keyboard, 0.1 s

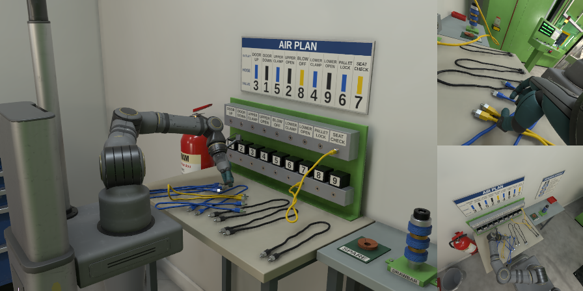R 45 524 1317, 34 94 -4, -8 -1 -100, 13, tips 15 21 90, 14 57 91, 5 36 63. Base. Camera 1426, 0 28 96, 100 0 0

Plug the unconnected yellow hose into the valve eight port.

-
